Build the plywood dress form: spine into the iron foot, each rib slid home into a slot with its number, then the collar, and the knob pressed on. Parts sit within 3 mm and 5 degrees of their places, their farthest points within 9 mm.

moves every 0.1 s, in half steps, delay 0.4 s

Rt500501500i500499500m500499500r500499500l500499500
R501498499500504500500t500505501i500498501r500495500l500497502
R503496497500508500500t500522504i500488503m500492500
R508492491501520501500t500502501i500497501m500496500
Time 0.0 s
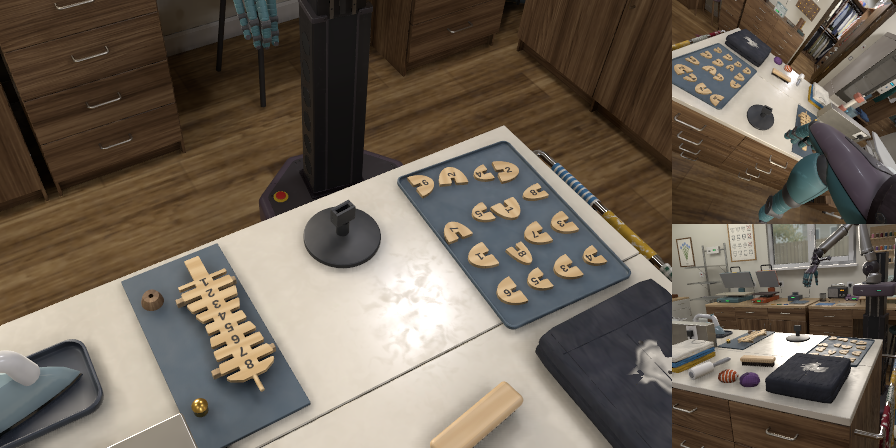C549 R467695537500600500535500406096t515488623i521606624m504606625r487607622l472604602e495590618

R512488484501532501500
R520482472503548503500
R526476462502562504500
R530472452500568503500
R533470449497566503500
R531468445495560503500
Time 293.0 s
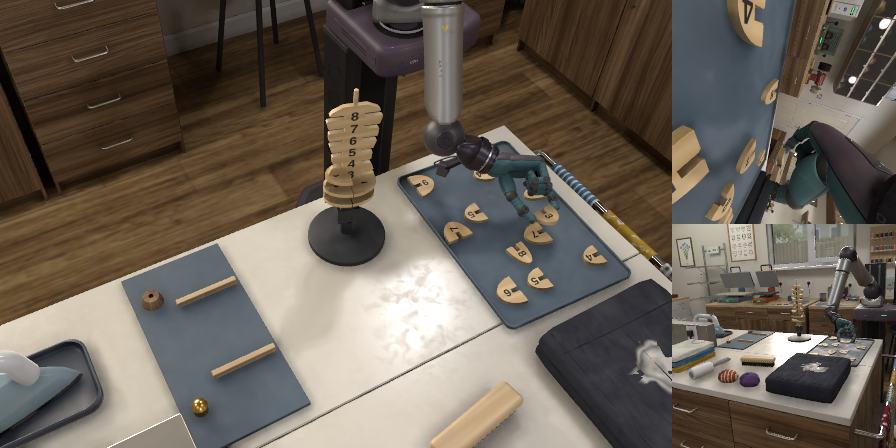C549 R598755476553545428580503561030t513516624i515578626m506545563r490543556l478542551e545651538

R454526531511424512500
R458526526511432512500
R467526522509448511500
R475524515506462508500
R485522511503478505500
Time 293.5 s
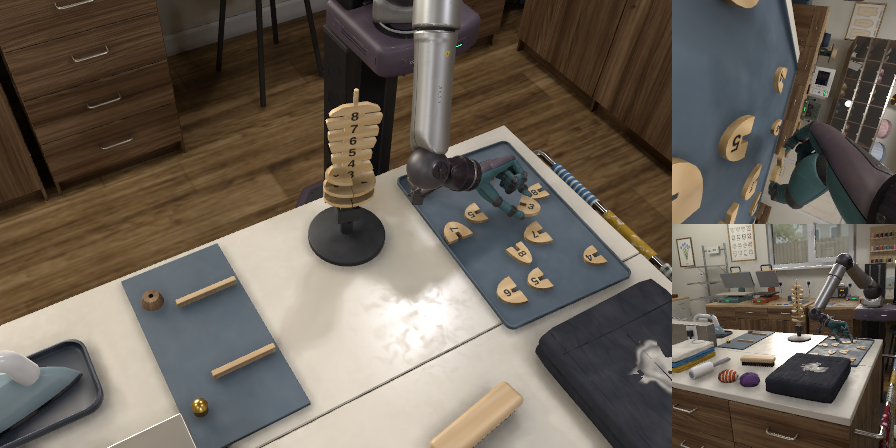C549 R591759484579553468536503593030t514516624i515578626m506545563r490543556l478542551e544660531

R492520506
R496518504
R500516503
R500512503
hold
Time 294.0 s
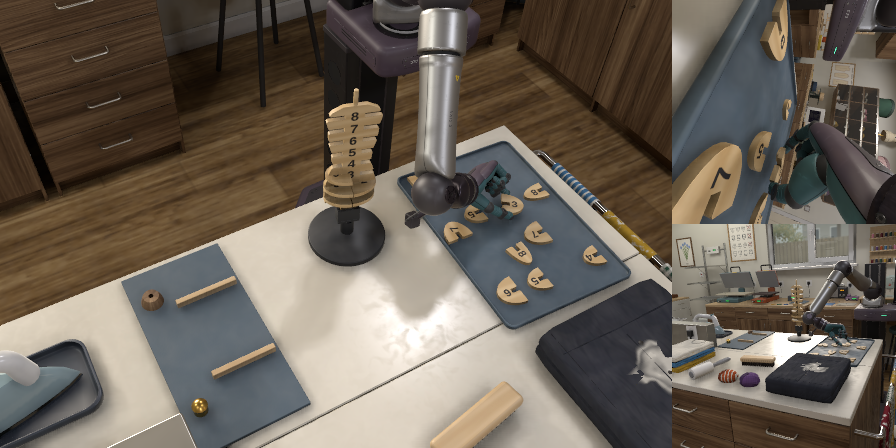C549 R585764488581558495507499600030t514516624i515578626m506545563r490543556l478542551e547670525

hold
hold
hold
hold
hold
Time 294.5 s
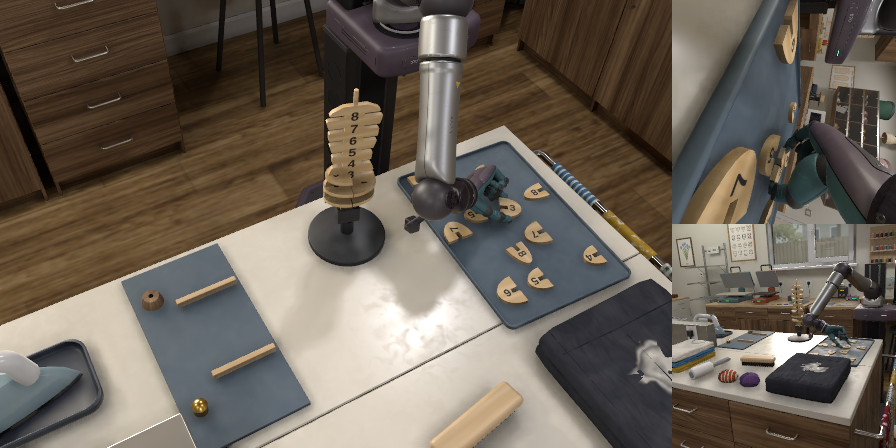C549 R585767488581559496506499600030t514516624i515578626m506545563r490543556l478542551e547672524

R501498501
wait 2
Rt501508499i501492499
Rt500502500i500498500
Rt500498500i500502500
Rt500496500i500503500
Rt500494500i500506500m500500501r500499501l500500501
Rt501491500i500509500m500499505r500498504l500499504
Rt501494500i500506500m500498507r500499503l500499503
Rm500499507r500499506l501498505
Rm500500506l500500503
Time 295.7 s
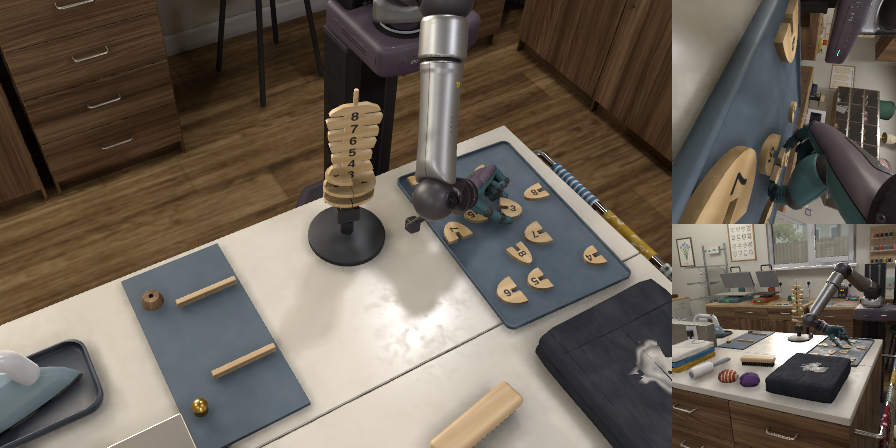C549 R585767488581559496506499600034t514514624i515580626m506545563r490543556l478542551e547672524

R500498503l500500503
Rm500500503r500500502
R500496503m500500501r500500502
R500492503r500500502l501500501
R499484501
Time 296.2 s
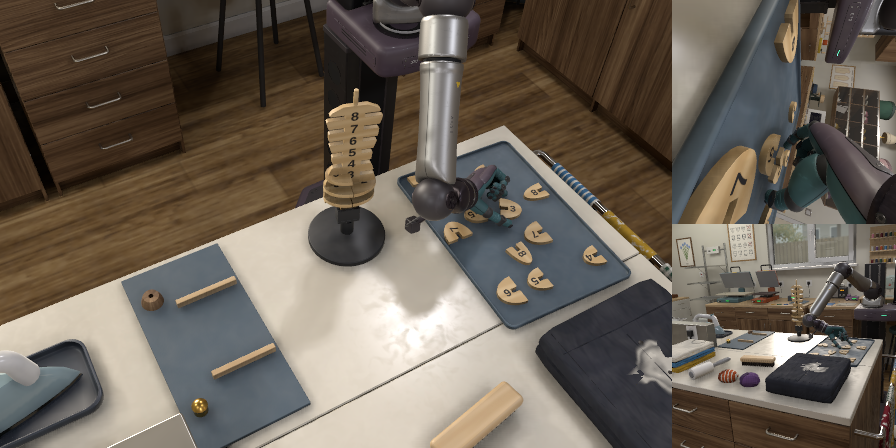C549 R585767488581559496506499600045t515506624i515588626m506543571r490541562l478540556e547672524

R499472501t500501500r500499501l501499502
R499460501500504500500t500506500i500495500m500500499r500499500l500499500
R500454503500512500500t500501500i500501500m500500501r500499501l500499501
R500458506500526500500t500505500i500496500m500501500r500500499l500500499
R500466508499540499500t500499500i500501500m500500501r500500501l500500501
